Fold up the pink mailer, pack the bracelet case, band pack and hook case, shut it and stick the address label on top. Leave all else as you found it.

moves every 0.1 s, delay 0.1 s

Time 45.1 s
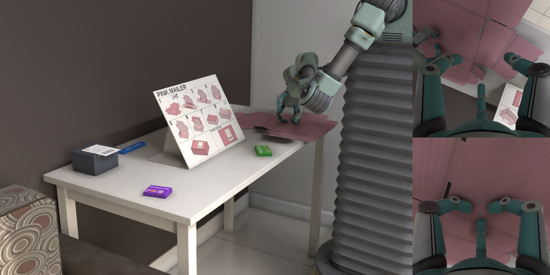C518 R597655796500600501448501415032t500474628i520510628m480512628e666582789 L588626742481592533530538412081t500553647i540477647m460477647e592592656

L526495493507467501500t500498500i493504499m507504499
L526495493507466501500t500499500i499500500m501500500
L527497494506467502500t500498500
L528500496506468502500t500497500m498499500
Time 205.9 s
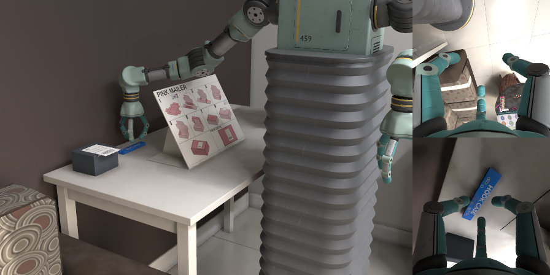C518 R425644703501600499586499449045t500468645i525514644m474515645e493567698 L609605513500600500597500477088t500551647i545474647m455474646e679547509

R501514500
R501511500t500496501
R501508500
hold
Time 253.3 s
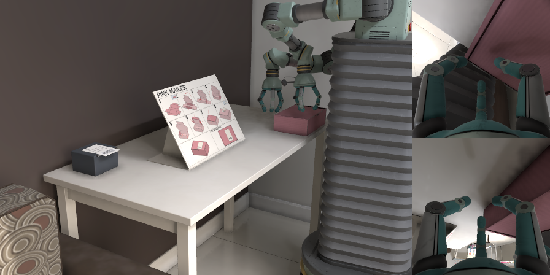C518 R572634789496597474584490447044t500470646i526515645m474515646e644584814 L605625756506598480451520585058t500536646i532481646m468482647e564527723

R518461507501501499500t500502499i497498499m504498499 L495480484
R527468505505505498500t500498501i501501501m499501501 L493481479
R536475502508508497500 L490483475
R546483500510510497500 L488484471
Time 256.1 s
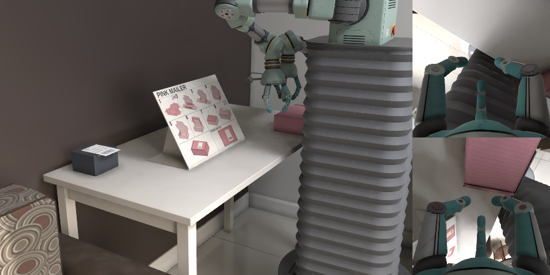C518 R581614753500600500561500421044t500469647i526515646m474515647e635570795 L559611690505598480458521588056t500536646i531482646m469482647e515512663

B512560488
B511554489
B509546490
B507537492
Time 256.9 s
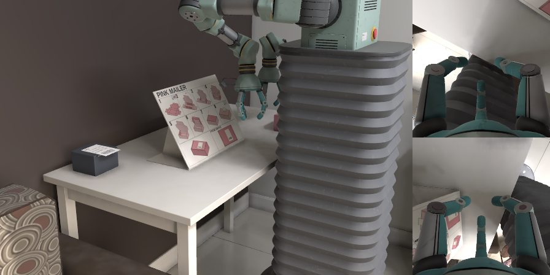C518 R560613728500600501557501418044t500469647i526515646m474515647e616570768 L535611666504598480463520591056t500536646i531482646m469482647e490512642

hold
hold
hold
hold
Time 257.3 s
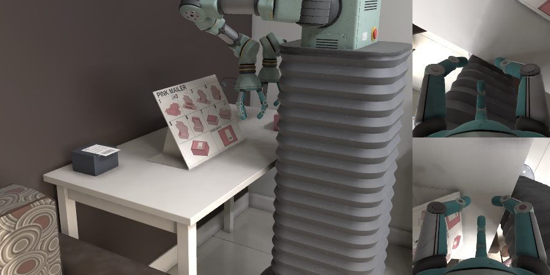C518 R560614729500600500557500417044t500469647i526515646m474515647e616570768 L535611667504598479463521590056t500536646i531482646m469482647e490512642

hold
hold
hold
hold
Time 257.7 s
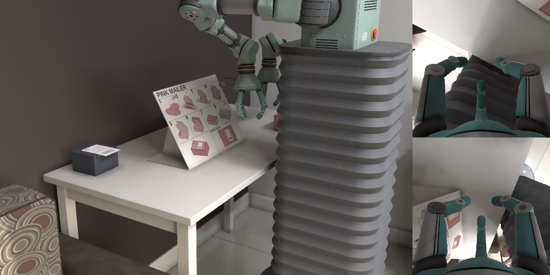C518 R560614728500600501557501418044t500469647i526515646m474515647e616570768 L535611667504598479462520590056t500536646i531482646m469482647e490512642

Rt500502500i499499500m501499500 L479500490509498497500t500495500i495502500m505503500
Rt500504499i496497499m505497499 L457501480518496494500t500489500i490505500m510506500
Rt500503500i498498500m503498500 L439502468525494494500t500494500i496502500m504502500
Rt500503499i496498499m504498499 L440502462527494495500t500497499i495503499m505503498e486513367
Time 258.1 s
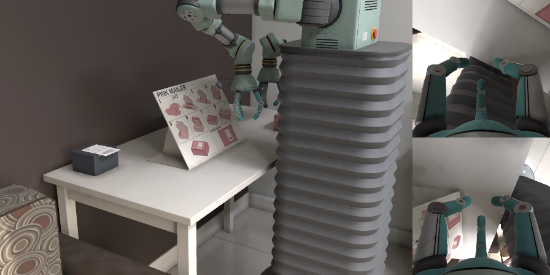C518 R560614729500600500557500418041t500471646i525514646m476514647e616570768 L529611665507599487461515591047t500531646i527484646m473484647e486512631

Rt500507498i492495497m508495497 L446504459526494498500t500498500i498502500m503502500e503524366
Rt500501500i498499500m502499500 L452505459525493501500t500498500i498502500m503502500e519533373
Ri502501501m497501501 L455507458524493504500t500495499i494504498m507504498e531528385
L457508458522492505500t500498500i498501500m501501500
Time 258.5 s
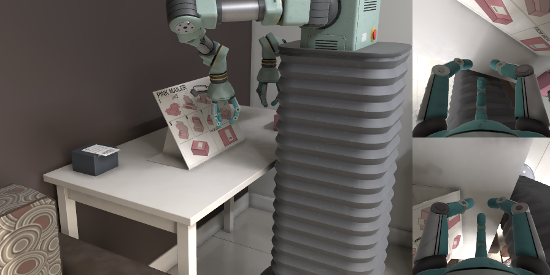C518 R560614728500600501557501418028t500477645i519511645m482511645e616570768 L510613653511598518455489589037t500527646i523487646m478487646e484518586

Rt500498501m497502501 L458510459521492507500t500498500i497501500m503501500
L459512460519492508500t500495499i494503498m507504498
L458513462518492509500t500499500i499500500m501500500
L456513465517492510500t500501501i502499501m497498501
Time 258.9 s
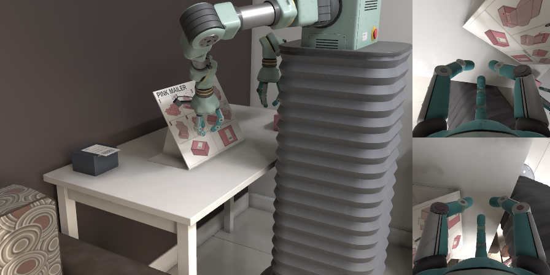C518 R560613728500600501557501418036t500474647i523513646m478513647e616570768 L495616640502590543449464578028t500523646i519489645m482490645e496524556

L453512470517492512500i504498502
L451511476517491513500
L455509484515492513500
L460506490513492512500
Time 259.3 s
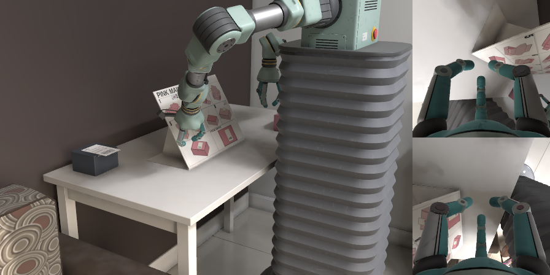C518 R560613728500600501557501418037t500473647i523513646m477513647e616570768 L478621630487579560448443564031t500524646i521488646m480488646e504526546

L464505495511493512500
L467504497509493511500
L470504499508493511500
L473503501508493510500
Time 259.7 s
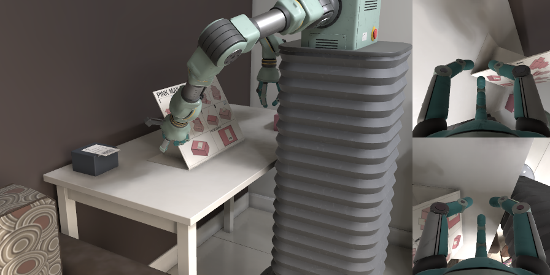C518 R560614728500600501557501418037t500473647i523513646m477513647e616570768 L464623627471567568452428551032t500524646i521488646m479488646e508534544

L474503501508493510500
L472504503508492510500
L469505506508490512500
L466506507508488513500
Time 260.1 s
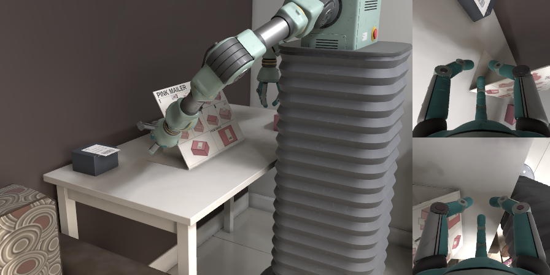C518 R560613728500600501557501418037t500473647i523513646m477513647e616570768 L454624628459557571457419540032t500524646i521488646m479488646e512545544

L463507508508486515500
L460509508508483516500
L460512510508480518500
L462516508506477518500
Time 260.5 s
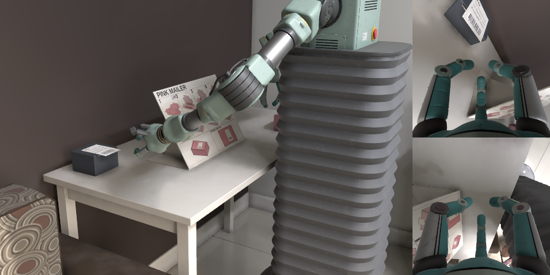C518 R560614728500600501557501418037t500473647i523513646m477513647e616570768 L441627631441542569466410526032t500524646i521488646m479488646e521565549

L471517506503478515500
L484512503501485509500
hold
L499498501
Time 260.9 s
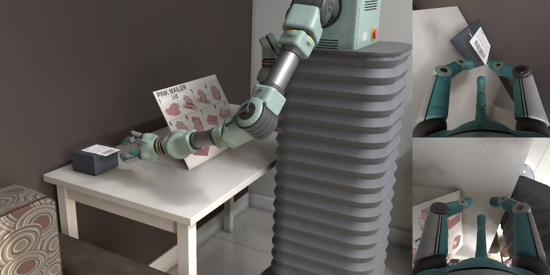C518 R560614728500600501557501418037t500473647i523513646m477513647e616570768 L430633632420527554477404515032t500524646i521488646m479488646e533588568

hold
hold
hold
hold
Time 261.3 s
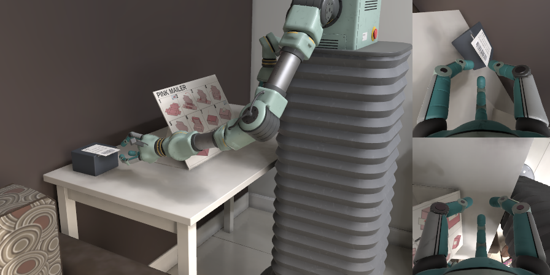C518 R560613728500600501557501418037t500473647i523513646m477513647e616570768 L430633632419526552478403514032t500524646i521488646m479488646e534589569

R501499501 L501497502
R502499501 L501496502
R502499501 L501496502
hold
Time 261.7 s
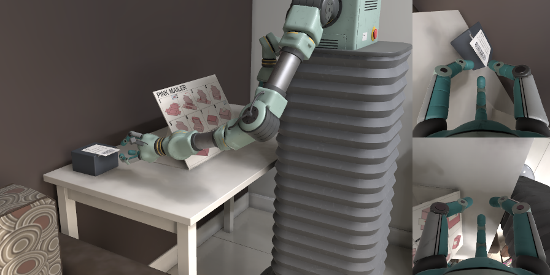C518 R560614728500600501557501418037t500473647i523513646m477513647e616570768 L429632633419526552478403514032t500524646i521488646m479488646e534589570

hold
hold
L494503503500499500500
L487508505500498500500
L482510507500497500500
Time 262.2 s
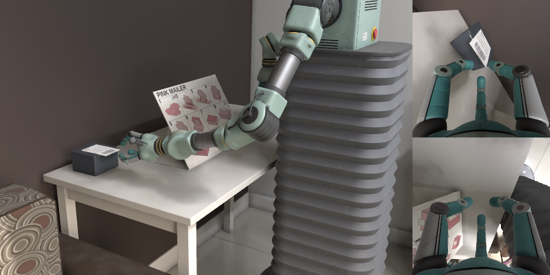C518 R560614728500600501557501418037t500473647i523513646m477513647e616570768 L428633634419526552478403514032t500524646i521488646m479488646e534590570

L481509507500497500500
L484505507
R501499500 L487502507
L489499507
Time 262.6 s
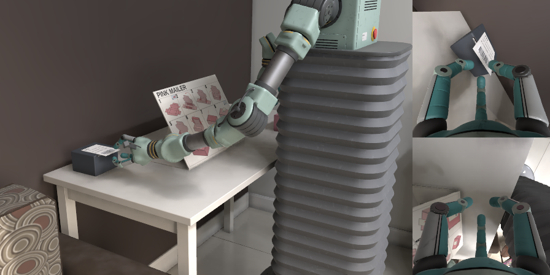C518 R560614728500600501557501418037t500473647i523513646m477513647e616570768 L422636636417526550478403513032t500524646i521488646m479488646e527588576

L490498507
L490498507
L490498506
L493498505
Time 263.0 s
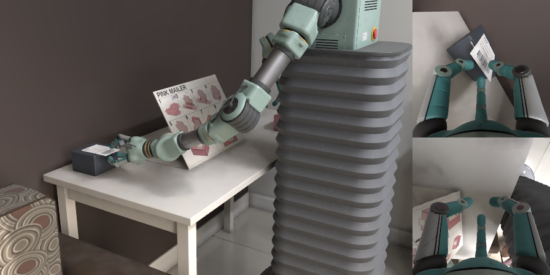C518 R560614728500600501557501418037t500473647i523513646m477513647e616570768 L418636638417526550478403513032t500524646i521488646m479488646e522586580

hold
hold
hold
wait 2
L502498500
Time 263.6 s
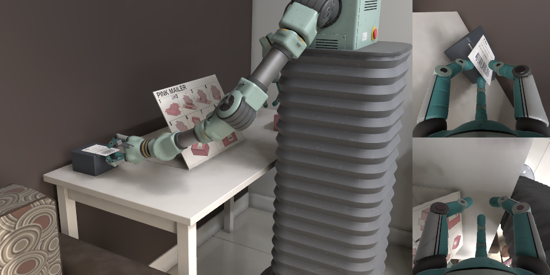C518 R560614728500600501557501418037t500473647i523513646m477513647e616570768 L416636639417526550478403513032t500524646i521488646m479488646e519585582

L502499499
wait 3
L502497500t500496500i497502500m503502500
L502496500t500495500i496502500
L502496500t500495500i496502500m504502500
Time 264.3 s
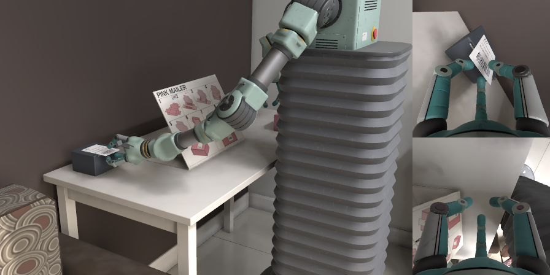C518 R560614728500600501557501418037t500473647i523513646m477513647e616570768 L416637639417526550478403513031t500523647i521488647m480488646e519585582

L502496500t500495500i496502500m504502500
Lt500495500i496502500m504502500
Lt500495500i496502500m504503500
Lt500495500i496503500m504503500
